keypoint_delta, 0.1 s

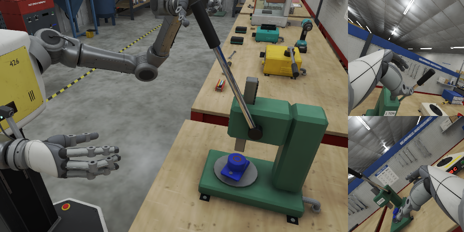R -158 346 419, 82 16 55, 57 -18 -80, 104, tips 9 -10 133, 25 112 135, 7 113 135, -11 113 131. L 62 131 675, 5 29 -96, -86 49 10, 59, tips 12 -13 134, 26 -89 135, 7 -89 135, -11 -43 71. Camera 1530, 0 55 84, 100 0 0

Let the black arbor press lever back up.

done
